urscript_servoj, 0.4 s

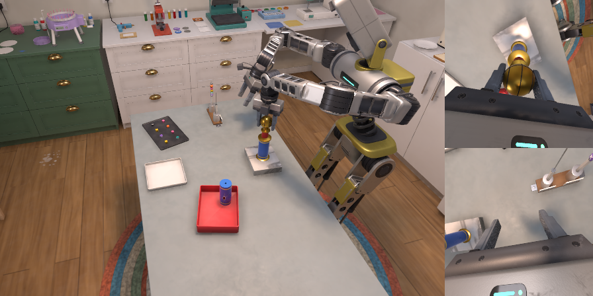R joints 87 71 -86 125 -112 77 -121, 441 -280 984, 43 -2 -90, -5 -100 0, 76. L joints 109 7 -106 86 -70 78 121, 430 -29 1002, 0 0 -100, -73 69 0, 50. Torso joints 418. Base. Camera 906 973 1787, -21 -74 -64, -96 28 0
servoj([1.5129, 1.2386, -1.5055, 2.1837, -1.9632, 1.3496, -2.1101]) # right
rq_move(78) # right
servoj([1.8997, 0.1172, -1.8530, 1.4952, -1.2233, 1.3673, 2.1087]) # left
rq_move(138) # left
set_torso([0.418])
set_base([0.000, 0.000, 0.0000])

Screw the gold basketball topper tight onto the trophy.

servoj([1.8388, 0.1336, -1.7802, 1.4967, -1.2931, 1.4219, 1.3269]) # left
rq_move(161) # left
set_base([0.000, 0.000, 0.0001])
